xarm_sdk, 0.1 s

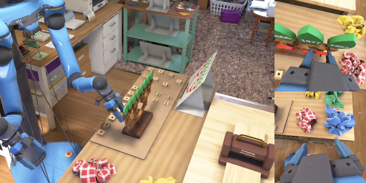R 389 -428 167, 61 16 -78, 26 -97 0, 94. L 632 -23 185, 60 0 -80, -1 -100 0, 45. Base. Camera 1135 -1088 1204, -30 75 -59, 92 39 3
right.set_servo_cartesian([389.1, -428.3, 167.2, 180.0, -38.9, 15.0])
right.set_gripper_position(850)
left.set_servo_cartesian([632.4, -22.8, 184.7, -179.7, -36.7, -0.6])
left.set_gripper_position(403)
base.move(0.0, 0.0, 0.0)

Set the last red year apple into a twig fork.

right.set_servo_cartesian([389.1, -428.2, 167.3, 180.0, -38.9, 15.0])
left.set_servo_cartesian([632.4, -22.6, 185.0, -179.7, -36.7, -0.6])
left.set_gripper_position(565)
